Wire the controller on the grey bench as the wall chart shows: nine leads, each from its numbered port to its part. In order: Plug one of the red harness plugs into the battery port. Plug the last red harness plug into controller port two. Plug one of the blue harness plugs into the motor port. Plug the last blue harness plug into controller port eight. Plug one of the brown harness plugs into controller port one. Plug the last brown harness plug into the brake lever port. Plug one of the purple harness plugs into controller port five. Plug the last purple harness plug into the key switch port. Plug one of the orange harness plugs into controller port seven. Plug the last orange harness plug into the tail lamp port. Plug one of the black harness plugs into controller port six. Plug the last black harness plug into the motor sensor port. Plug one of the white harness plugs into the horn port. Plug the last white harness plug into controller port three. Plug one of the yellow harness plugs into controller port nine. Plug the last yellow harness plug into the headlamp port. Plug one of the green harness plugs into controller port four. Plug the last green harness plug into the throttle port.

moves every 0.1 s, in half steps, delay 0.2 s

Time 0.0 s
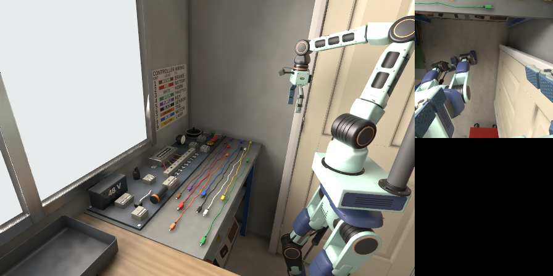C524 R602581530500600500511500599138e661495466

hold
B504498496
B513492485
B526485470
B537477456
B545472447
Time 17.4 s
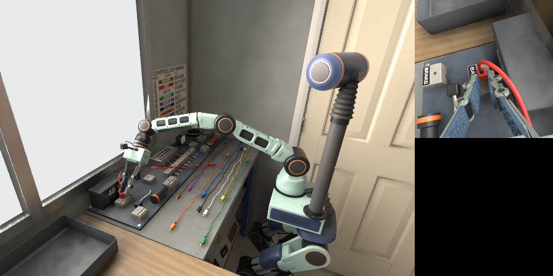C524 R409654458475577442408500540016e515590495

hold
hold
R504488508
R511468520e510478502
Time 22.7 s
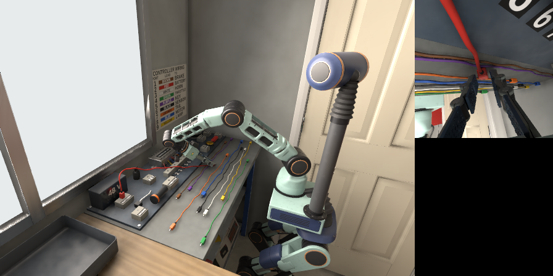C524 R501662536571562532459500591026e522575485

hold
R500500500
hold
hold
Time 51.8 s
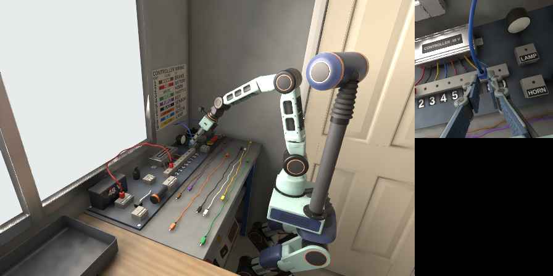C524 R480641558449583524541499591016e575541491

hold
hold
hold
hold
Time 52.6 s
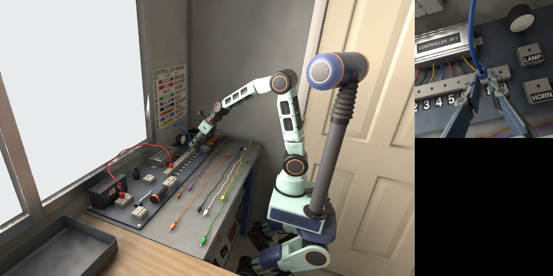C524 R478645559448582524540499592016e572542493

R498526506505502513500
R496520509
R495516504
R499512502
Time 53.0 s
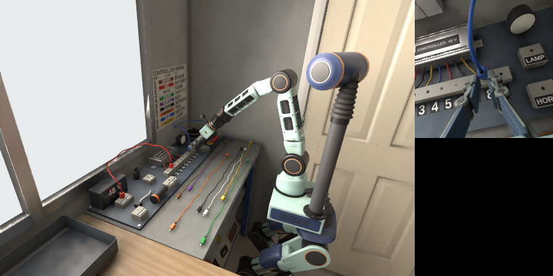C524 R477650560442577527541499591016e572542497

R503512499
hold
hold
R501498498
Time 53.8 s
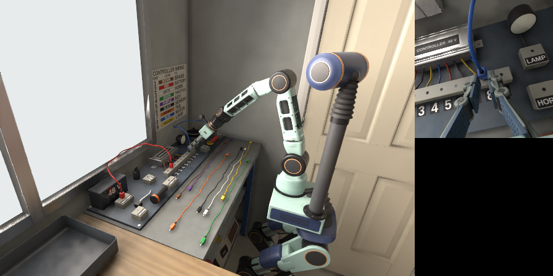C524 R478648560444578526541499591016e572542495

R494514505
R495516504
R500512500
R501508498
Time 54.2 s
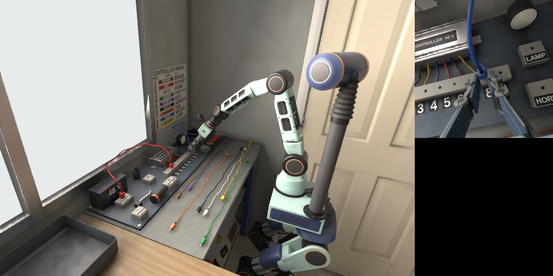C524 R477650560447582524541499591016e569543495

hold
hold
R500516500
R500526500
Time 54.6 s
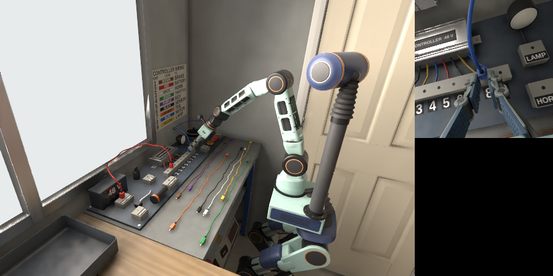C524 R477651560447581525541499591016e569543496

R500528500
R498530499
hold
hold
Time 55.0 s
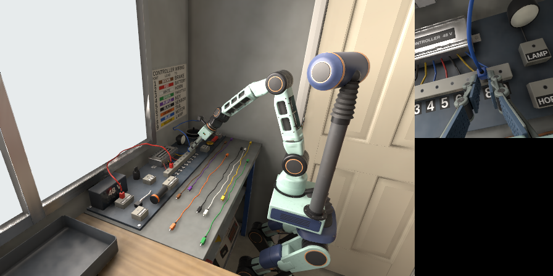C524 R477653560446580525541499591016e568544498

R500510500
R500500500
R500498500499500497500
hold
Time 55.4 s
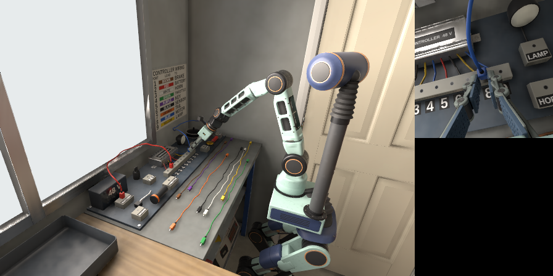C524 R477653560447581524541499591016e568544497

hold
R500498500500500500510
hold
hold
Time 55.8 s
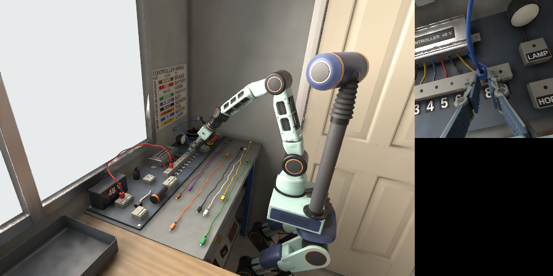C524 R477653560447581524541499591016e568544497

hold
R501498498
R508484496
R517466493
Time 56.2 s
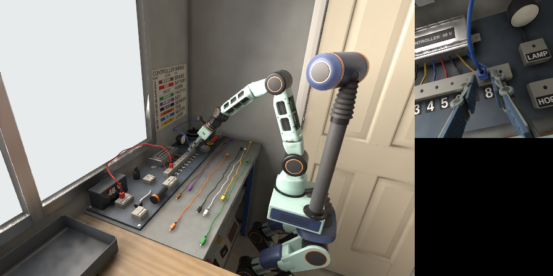C524 R477653560447581525541499591026e568544497

R529444486498504499500
R535428481494508498514
R534418468485516497500
R534414455477526494500
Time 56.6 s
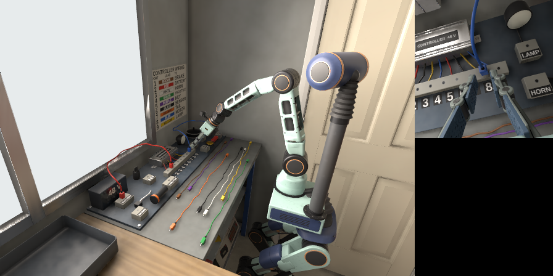C524 R482643558448582525542500591026e574541492

R525424437468532490500
R515438423463534487500
R502454409457534485500
R492468402454532482500
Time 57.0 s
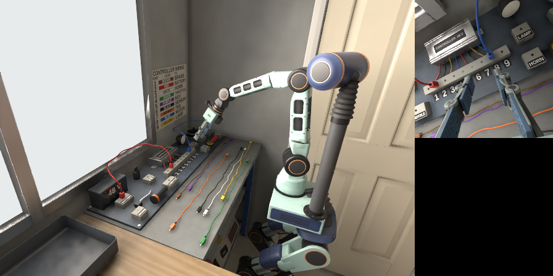C524 R488626546455588518560514579040e587538486

R482480400449530482500
R476490398449528482500
R475498400449526482500
R474504401448524481500
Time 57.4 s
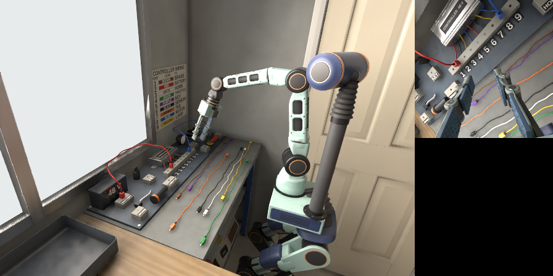C524 R485620526468595496579529555040e585539486

R473512406448524481500
R473522408448526481500e439516504
R473532413449526482500
R472542415449526482500
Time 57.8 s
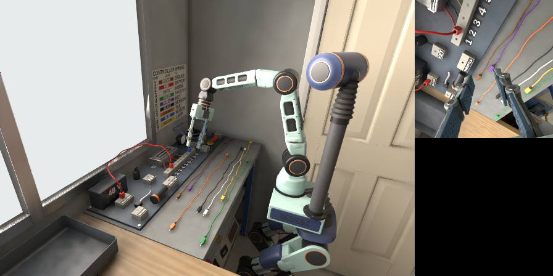C524 R479622503478590462592532522040e570542488

R475556424450530480500
R476564432453532480500
R476574440457534482500
R478580448460534484500
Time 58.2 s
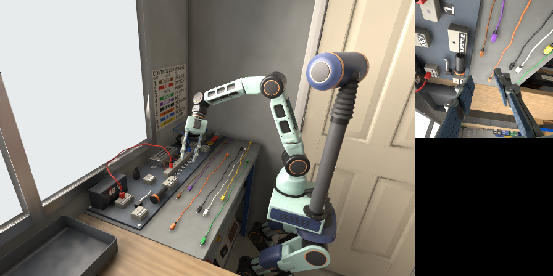C524 R474632488480577439597522495040e561545489

R481584457467532484500
R486576468476528488500
R492560477484522491500
R494540488491514496500
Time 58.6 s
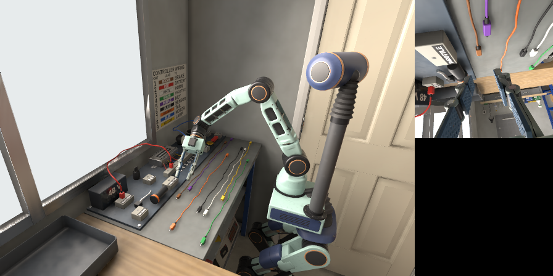C524 R470649477472561426595505468040e550551492

R496522495497508498500
hold
hold
hold
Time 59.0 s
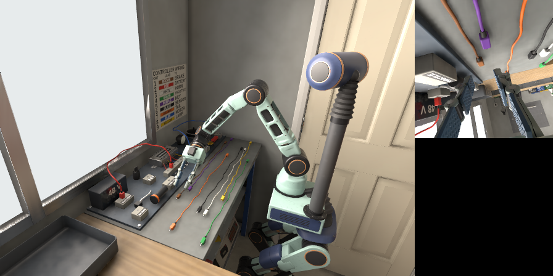C524 R469656475467558425591500459040e545554494

R494514488500500500482
R488526479
R490530483
R496526495
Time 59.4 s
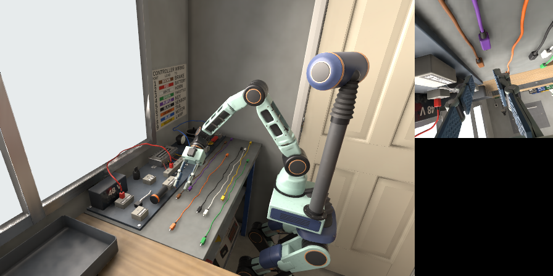C524 R468658473467558425591500459034e545554493

R498520499
R498514499
hold
hold
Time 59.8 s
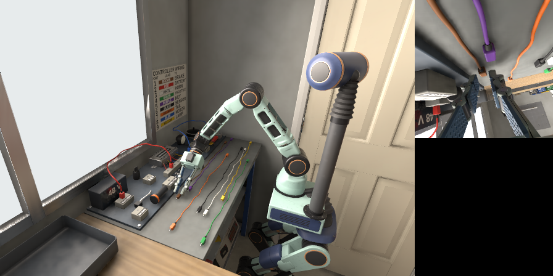C524 R467663471467558425591500459022e541557494

hold
R500500500500502500478
hold
R500500500500500500500
hold
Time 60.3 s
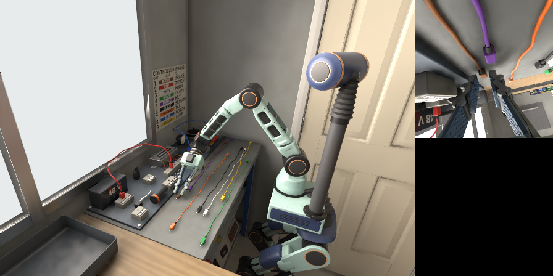C524 R467664471466558426591500459020e541557494

hold
hold
hold
hold
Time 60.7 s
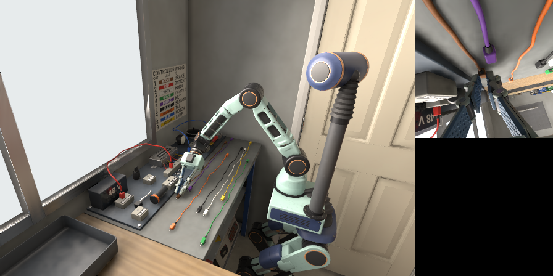C524 R467664471466558426591500459012e541557494

R502486504502496501500
R503468509505492503500
R503448517511484508500
R502434518521474512500
R504424519531466514500
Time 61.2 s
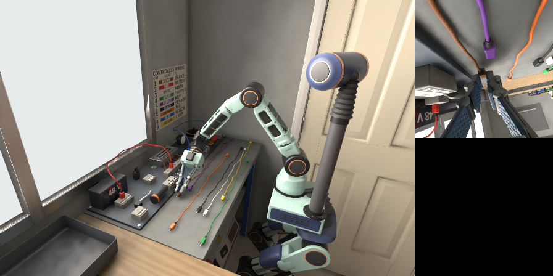C524 R467659473468559426593503463012e544555493

R502418521539462517500
R504414522544462521500
R505418521548466521500
R506418523550468523500
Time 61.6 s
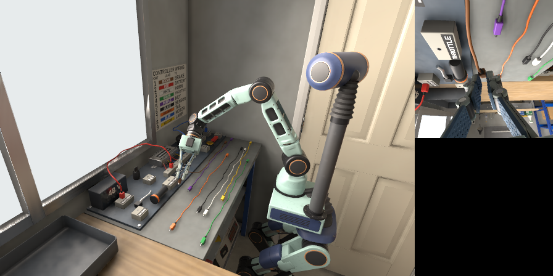C524 R467642478478574436597520490012e554548488

R506422526553470522500
R506430533554472520500
R506442541554472520500
R501462552556470522500
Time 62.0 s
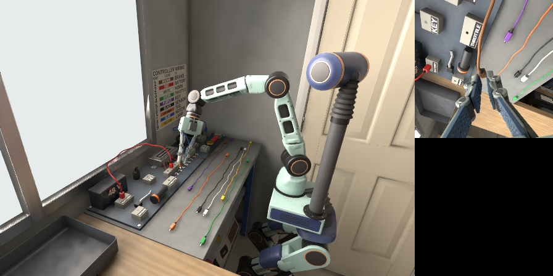C524 R469626482478588459592533520012e565543484

R494484557556470522500
R485514553554470520500
R478538546552470519500
R473556535549468517500
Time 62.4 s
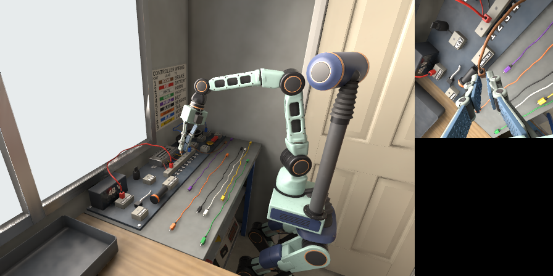C524 R468618495467594495577530557012e578540481

R469566527547464516500
R467572519540464513500
R469574513532468510500
R472570512521476505500
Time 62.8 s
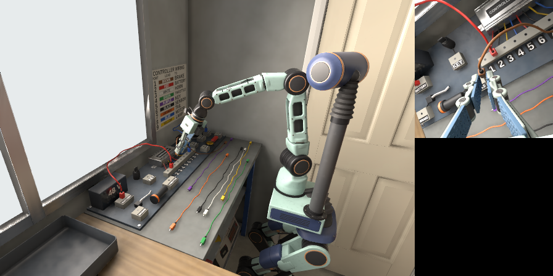C524 R463628502456588517559515579012e578540480

R473562511513484502500
R480546508507492500500
R487532505503496502500
R495516504
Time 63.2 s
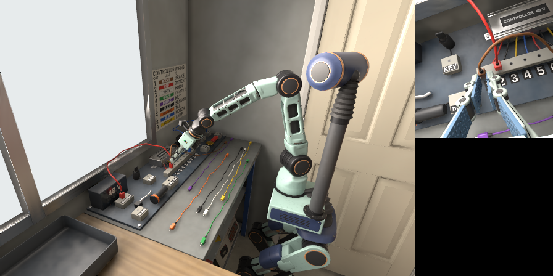C524 R457642504448583522542502591012e570542479

R501506503500500500500
hold
hold
R496514499e488506489
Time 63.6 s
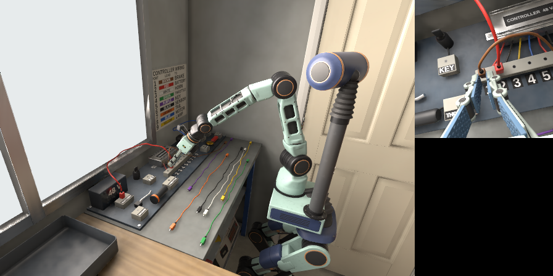C524 R455646505447582523540501591012e566543478

R490526500
R486526503
R488520506
R495514504
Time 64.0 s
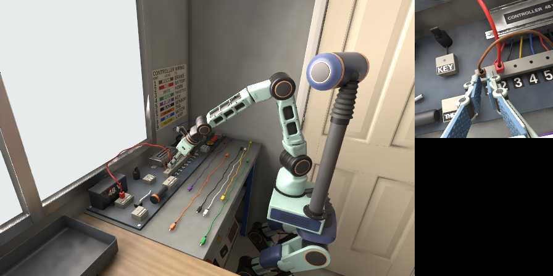C524 R454649505447582523540501591012e564544477

R501514498
hold
hold
R500516500
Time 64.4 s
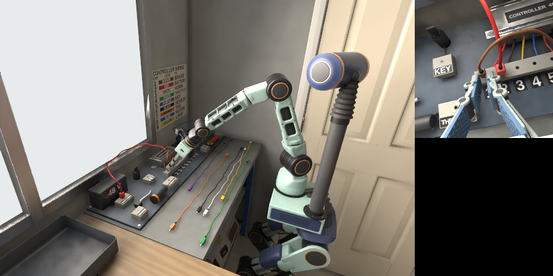C524 R452652506447581523541501591012e561545476

R500522500
R498526499
R498530499
R498524499499500497500
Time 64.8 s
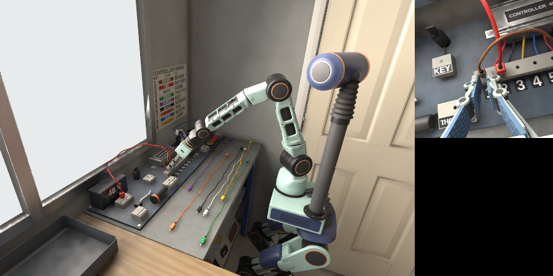C524 R453652506446581523541501591012e560545476

hold
R500510500
R500500500
R500498500
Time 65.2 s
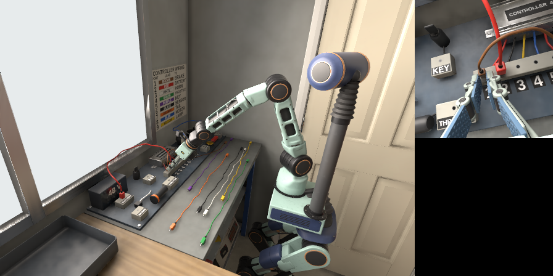C524 R453653506445580524541501591012e560545475

hold
hold
R500498500500500500510
hold
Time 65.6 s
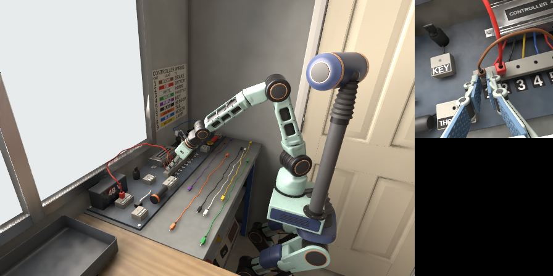C524 R452653506447582523541500591012e560545476

hold
hold
R507490497
R515470493
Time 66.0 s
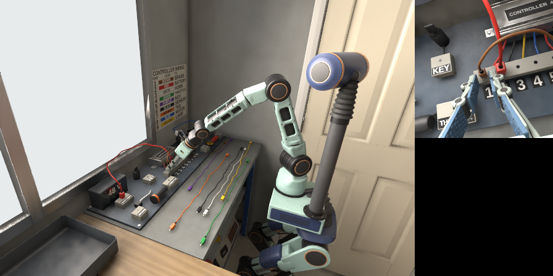C524 R452653506447582523541500591022e560545476

R527444489499498497500
R539422486499494494500
R551408497499490484518
R563402515495482472500
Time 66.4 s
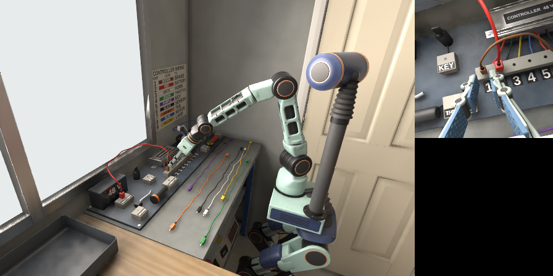C524 R458642504448583522539500592022e571541478

R569412541493472461500
R572430565493466454500
R568452584494464449500
R564470601495462448500
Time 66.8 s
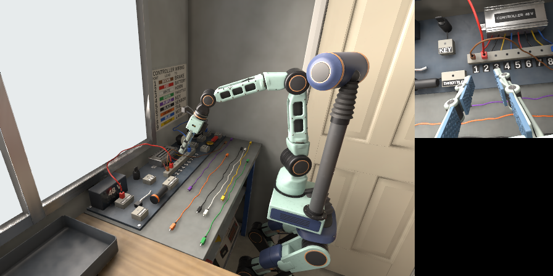C524 R473623512468594511521496598040e579540483

R559486607495464451500
R557496608497464452500
R556500609501464452500
R556504612503462453500
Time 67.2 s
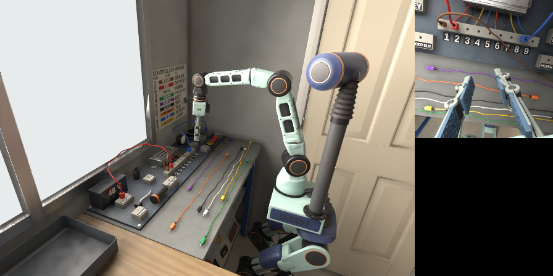C524 R486618534502600503492497600040e562545490

R554506608505464457500
R556508609509464460500
R553512605510462461500
R555518604512462465500
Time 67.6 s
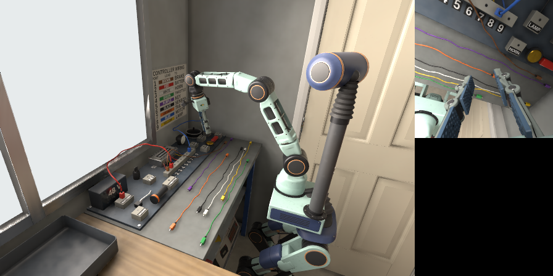C524 R499619557532594511464501593040e549553499

R555528604516460467500e483512507
R556534602516460470500e492504497
R553542595518460474500
R553554595520458478500
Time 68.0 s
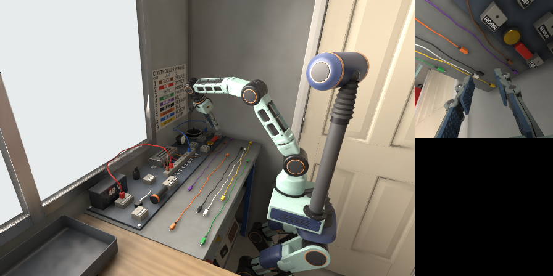C524 R511624579548582531440505580040e545556502

R547564586524458483500
R544578580526460487500
R538586568524462490500
R529588552522466493500
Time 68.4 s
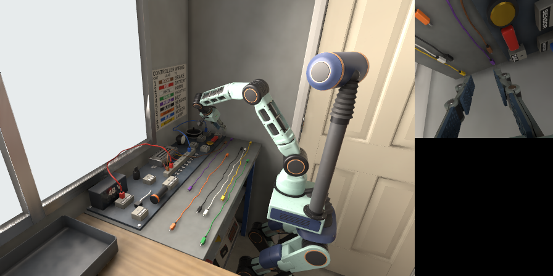C524 R522638598546568557420504560040e546555500

R519578535518472498500
R512560521512482501500
R506536509506490502500
R503518502
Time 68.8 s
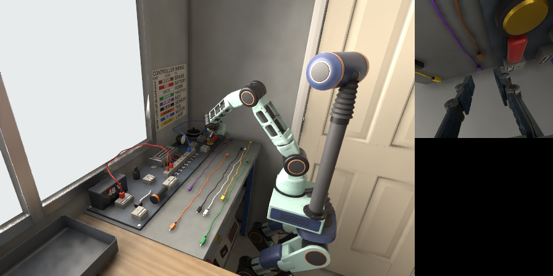C524 R527654607535559573410501543040e542558499

hold
hold
hold
R504512512501506498482
R507524522501510498500
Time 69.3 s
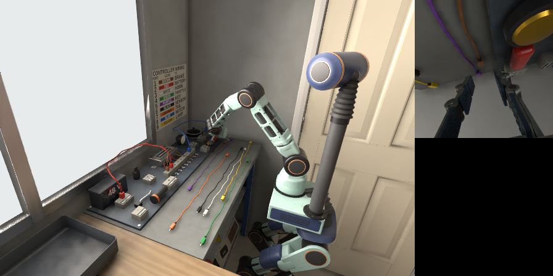C524 R527656607534558574409500541040e541558499

R507530517501508498500
R506524509
R502520501
R500514500
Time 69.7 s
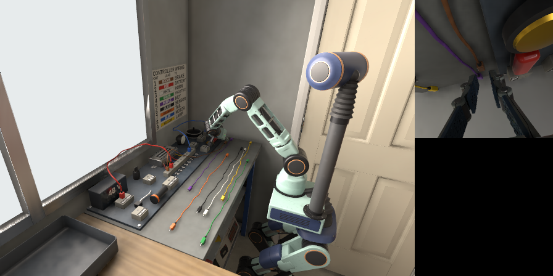C524 R529660610538557573411500546022e536563502

hold
R500502500
R500500500500500500478
hold
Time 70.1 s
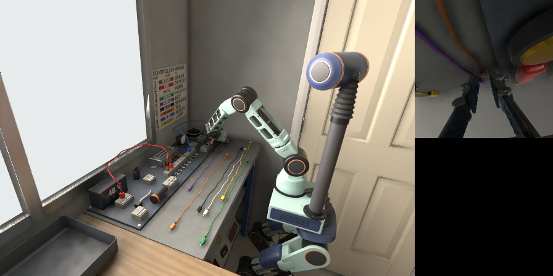C524 R529663610538557573411500546022e535564502

hold
hold
hold
hold
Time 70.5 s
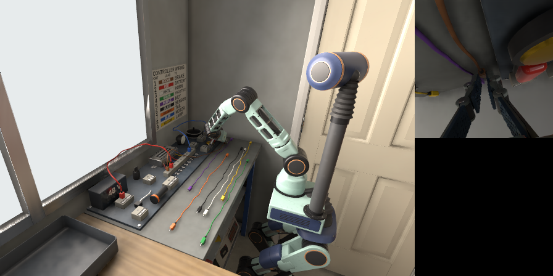C524 R529663610538557573411500546012e535564502

hold
hold
R496476492496502502500
R490450483492504504500
R483424469485508511500
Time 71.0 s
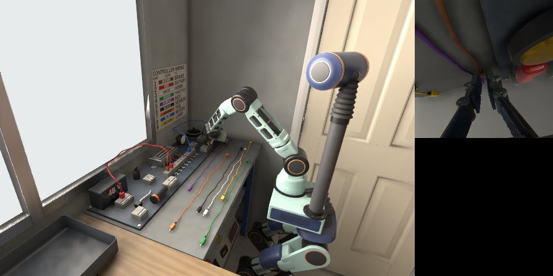C524 R529663610538557573411500546012e535564502

R478410455477512516500
R470402438469516520500
R462408425462520523500
R456418416462520523500
